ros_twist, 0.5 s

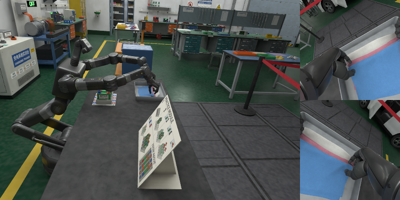R 757 -92 853, -10 12 -99, 100 0 -10, 12, tips 15 27 124, 15 66 126, 7 44 74, -10 40 66, -21 40 59. L 758 111 854, -9 -19 -98, -100 1 9, 12, tips 15 -27 124, 15 -66 126, 7 -43 74, -10 -40 66, -22 -39 60. Base. Camera 516 -1584 1513, 13 89 -44, 99 -11 8

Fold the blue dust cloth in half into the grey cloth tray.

right_twist: {linear: {x: 0.000, y: -0.001, z: 0.047}, angular: {x: 0.00, y: -0.05, z: 0.00}}
right_gripper: {position: 0.016}
right_thumb: {thumb_x: -0.001, thumb_y: -0.003, thumb_z: 0.000}
right_index: {index_x: 0.001, index_y: 0.005, index_z: 0.000}
right_middle: {middle_x: 0.000, middle_y: 0.000, middle_z: 0.000}
right_ring: {ring_x: 0.000, ring_y: 0.000, ring_z: 0.000}
right_little: {little_x: 0.000, little_y: 0.000, little_z: 0.000}
left_twist: {linear: {x: -0.001, y: 0.000, z: 0.047}, angular: {x: -0.01, y: -0.04, z: 0.00}}
left_gripper: {position: 0.016}
left_thumb: {thumb_x: 0.001, thumb_y: 0.006, thumb_z: 0.001}
left_index: {index_x: 0.001, index_y: -0.006, index_z: 0.000}
left_middle: {middle_x: 0.000, middle_y: 0.000, middle_z: 0.000}
left_ring: {ring_x: 0.000, ring_y: 0.000, ring_z: 0.000}
left_little: {little_x: 0.000, little_y: 0.000, little_z: 0.000}
cmd_vel: {linear: {x: 0.000, y: 0.000}, angular: {z: 0.000}}
